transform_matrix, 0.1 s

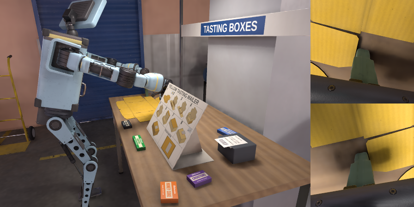R 602 -229 815, 0 10 -100, -2 100 10, 0. L 594 219 815, 2 -9 -100, -3 100 -9, 0. Base. Camera 147 -1505 1326, 28 91 -31, 95 -30 -4
right matrix: -1.000 -0.018 -0.004 0.602 -0.018 0.995 0.098 -0.229 0.003 0.098 -0.995 0.815; gripper: 0.000
left matrix: -1.000 -0.027 0.017 0.594 -0.028 0.995 -0.092 0.219 -0.015 -0.092 -0.996 0.815; gripper: 0.000
base: 0.000 0.000 0.000

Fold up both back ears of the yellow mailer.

right matrix: -1.000 -0.018 -0.002 0.601 -0.018 0.967 0.255 -0.223 -0.003 0.255 -0.967 0.822
left matrix: -0.999 -0.026 0.019 0.592 -0.030 0.966 -0.257 0.213 -0.011 -0.257 -0.966 0.822
